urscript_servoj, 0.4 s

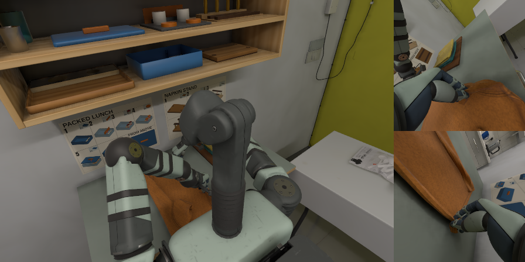R joints 101 18 33 46 -3 -52 -99, 663 -169 24, 19 -3 -98, 9 100 -1, 0, tips 14 36 105, 17 49 105, 3 40 106, -11 39 102. L joints 134 -10 53 115 18 14 -23, 377 -144 69, 3 -4 -100, -56 82 -5, 0, tips 12 -32 106, 18 -41 105, 3 -41 106, -11 -38 103. Torso joints 664. Base. Camera -167 189 800, 72 -42 -55, -53 -84 -6
servoj([1.7682, 0.3164, 0.5722, 0.7964, -0.0498, -0.9005, -1.7254]) # right
rq_move(255) # right
set_thumb([0.014, 0.036, 0.105]) # right
set_index([0.017, 0.049, 0.105]) # right
set_middle([0.003, 0.040, 0.106]) # right
set_ring([-0.011, 0.039, 0.102]) # right
servoj([2.3332, -0.1706, 0.9286, 2.0006, 0.3189, 0.2413, -0.3948]) # left
rq_move(255) # left
set_thumb([0.012, -0.032, 0.106]) # left
set_index([0.018, -0.041, 0.105]) # left
set_middle([0.003, -0.041, 0.106]) # left
set_ring([-0.011, -0.038, 0.103]) # left
set_torso([0.664])
set_base([0.000, 0.000, 0.0000])

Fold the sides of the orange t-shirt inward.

servoj([1.8499, 0.2800, 0.5170, 0.8984, -0.0120, -0.8092, -1.7246]) # right
set_thumb([0.014, 0.054, 0.098]) # right
set_index([0.017, 0.040, 0.102]) # right
set_middle([0.004, 0.033, 0.102]) # right
servoj([2.3900, -0.1506, 0.9626, 2.0276, 0.3521, 0.2095, -0.3418]) # left
set_thumb([0.014, -0.052, 0.098]) # left
set_index([0.017, -0.030, 0.100]) # left
set_middle([0.004, -0.037, 0.104]) # left
set_ring([-0.011, -0.039, 0.102]) # left
set_base([0.000, 0.000, -0.0001])
